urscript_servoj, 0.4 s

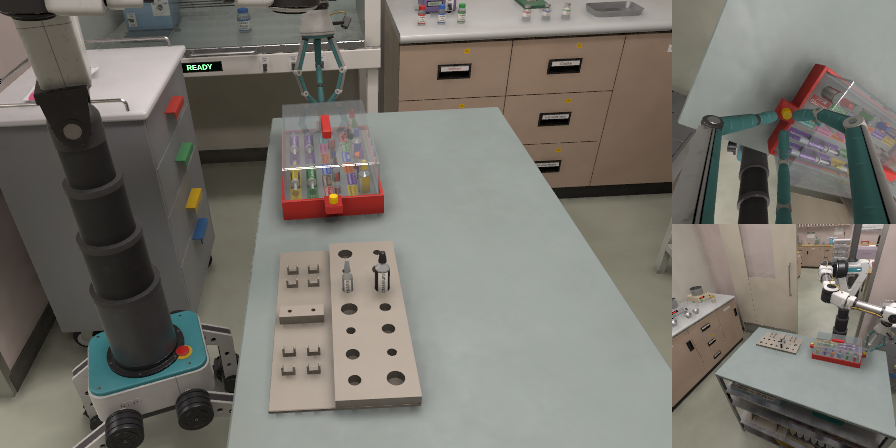R joints 84 8 -95 68 -97 95 -14, 534 42 97, -6 -21 -98, -26 -94 21, 24, tips 0 -17 199, 17 10 199, -16 9 199. Torso joints 464. Base. Camera 151 -1183 629, 26 78 -57, 94 -34 -4
servoj([1.4736, 0.1315, -1.6497, 1.1871, -1.6858, 1.6586, -0.2387])
rq_move(220)
set_thumb([0.000, -0.017, 0.199])
set_index([0.017, 0.010, 0.199])
set_middle([-0.016, 0.009, 0.199])
set_torso([0.464])
set_base([0.000, 0.000, 0.0000])

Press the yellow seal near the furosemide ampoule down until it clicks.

servoj([1.5497, 0.0816, -1.6069, 1.1367, -1.6351, 1.7363, -0.2508])
set_thumb([0.000, -0.018, 0.199])
set_index([0.016, 0.009, 0.199])
set_middle([-0.016, 0.008, 0.199])
